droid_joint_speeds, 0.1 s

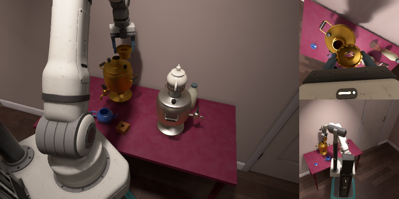R joints -39 31 94 0 56 -21, 497 356 315, 0 0 -100, 87 -50 0, 76. Torso joints 482. Base. Camera 8 -346 785, 50 53 -69, 73 -68 1

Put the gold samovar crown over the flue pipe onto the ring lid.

[-0.23, 0.07, -0.09, 0.00, 0.02, 0.23, 0.39, 0.000, 0.000, 0.000, 0.00]
